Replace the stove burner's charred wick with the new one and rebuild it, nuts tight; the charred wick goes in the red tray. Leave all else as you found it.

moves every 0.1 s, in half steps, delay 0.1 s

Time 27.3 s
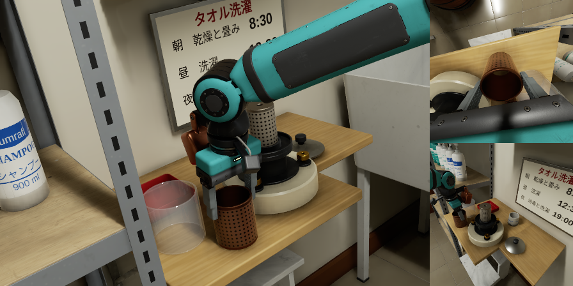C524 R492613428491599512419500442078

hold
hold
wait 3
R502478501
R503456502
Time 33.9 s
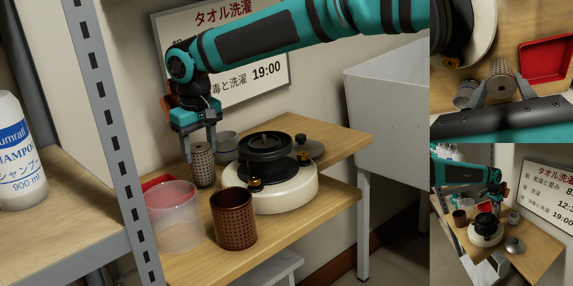C524 R475612485491599512419500441057

R501504498
R501512498
R501518498
R503516500
R503510500
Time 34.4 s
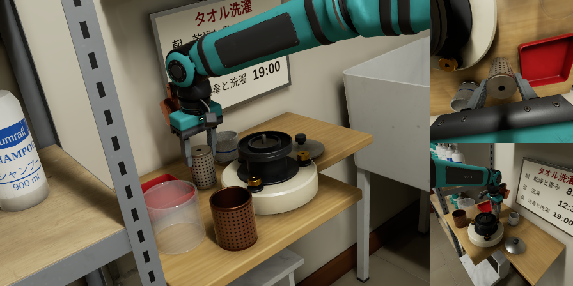C524 R475614485491599512419500441057

R503504500502500501521
hold
hold
hold
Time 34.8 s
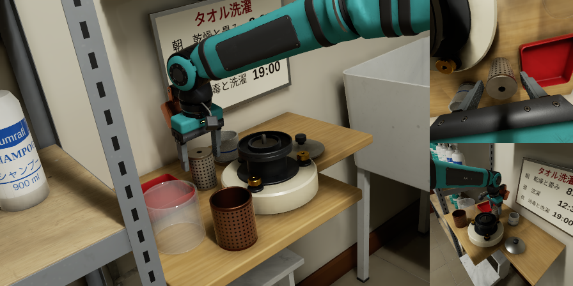C524 R475616485491599513419500441078

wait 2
R501478498
R503458500498502499500
R509436502498506499500
R520426503495516496500
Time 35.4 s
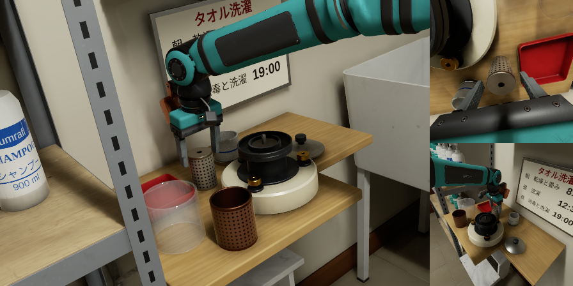C524 R475613485491599513419500441078

R543430506489536495500
R568442507482558490500
R591454512473578491500
R602460513469588492460
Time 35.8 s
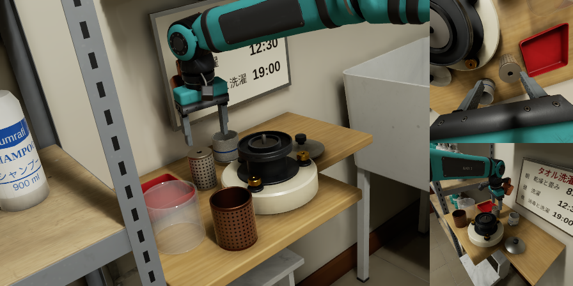C524 R483601486497600507407500462078

R597468512468584494460
R582480507472572497463
R556498505480550499500
R534514502488530501500
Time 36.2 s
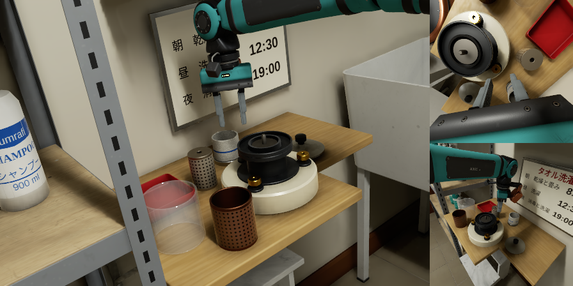C524 R499596488499599490400500509038

R516514500494514501500
hold
hold
hold
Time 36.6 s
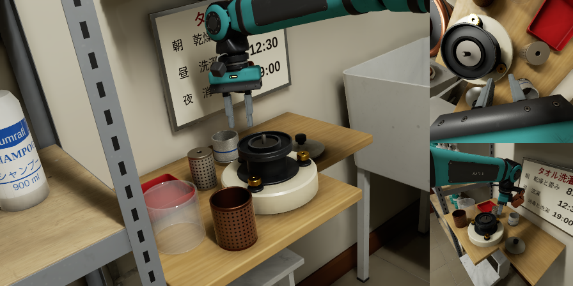C524 R501598488497599486402500518031

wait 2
R502514498
R499532496
R499552494
R499562492
R500560490
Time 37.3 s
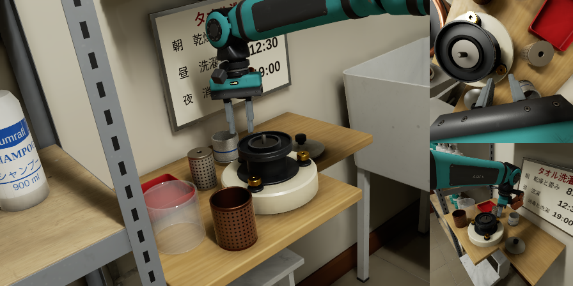C524 R501603488497599486402500518031

R500550490
R501538492
R501528494
hold
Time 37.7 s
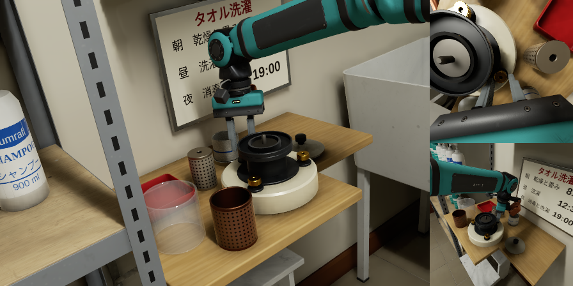C524 R501613487497599486402500518031

R502506498
hold
R502498500500500500482
hold
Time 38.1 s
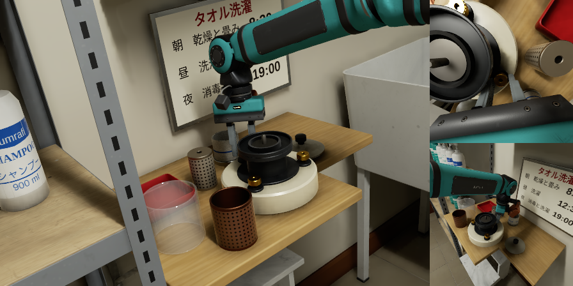C524 R501615486497599486402500518031

hold
hold
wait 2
R500498500502456500500
R498498498502412500500
